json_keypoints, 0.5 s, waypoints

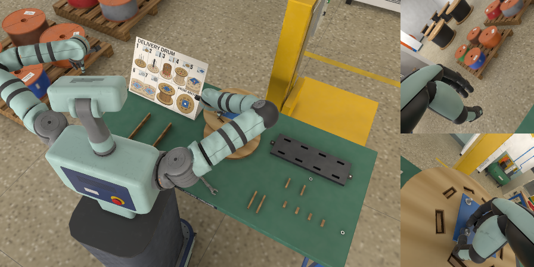R 479 -251 195, 0 -1 -100, 88 -48 1, 9, tips 14 24 91, 15 55 91, 6 37 62. L 398 377 348, 0 0 -100, -41 -91 0, 27, tips 13 -20 104, 18 -59 105, 3 -59 105. Base. Camera -380 -450 1289, 54 20 -82, 33 -95 -1
{"right": {"points": [479.1, -249.4, 314.7, 466.4, -243.7, 194.6, 492.1, -257.8, 194.8], "thumb": [14.3, 23.8, 90.7], "index": [14.6, 54.8, 91.3], "middle": [5.6, 36.7, 62.3]}, "left": {"points": [397.5, 377.0, 468.2, 388.4, 355.4, 348.2, 407.4, 397.9, 348.2], "thumb": [12.6, -20.0, 104.0], "index": [17.8, -58.9, 105.1], "middle": [3.3, -59.3, 105.1]}, "base": [0.0, 0.0, 0.000]}

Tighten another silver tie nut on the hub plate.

{"right": {"points": [480.6, -251.4, 314.6, 469.5, -249.4, 194.6, 491.9, -254.7, 194.6], "thumb": [14.3, 27.8, 90.6], "index": [14.9, 50.7, 91.6], "middle": [5.6, 36.7, 62.4]}, "left": {"points": [397.8, 376.2, 468.3, 388.8, 355.2, 348.3, 407.5, 397.0, 348.3], "thumb": [12.7, -19.9, 104.0], "middle": [3.4, -58.8, 105.1]}, "base": [0.0, 0.1, 0.000]}
